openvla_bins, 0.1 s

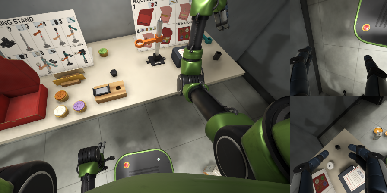R 365 -345 560, 67 35 66, -26 94 -24, 49, tips 0 -34 145, 12 32 147, -12 33 146. L -254 366 762, -8 14 99, 19 97 -13, 126, tips 0 75 145, 12 -74 147, -12 -74 147. Camera 1406, 0 -51 -86

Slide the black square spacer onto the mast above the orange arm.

129 133 149 120 120 124 101 128 128 128 128 128 128 128 128 128 128 128 128 128 128 128 255 128 128 128 128 128 128 128 128 128
